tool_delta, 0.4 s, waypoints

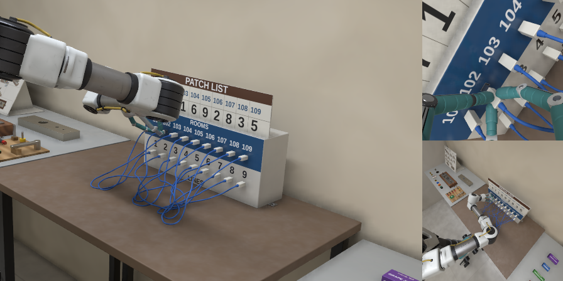R -140 488 1785, 53 64 56, -41 77 -49, 6, tips 0 -5 197, 11 5 199, -11 5 199. Base. Camera 646, 2 28 96, 100 -7 0

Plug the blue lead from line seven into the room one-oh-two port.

R501493508500500500505t500502500i472495489m527495489 B500500500
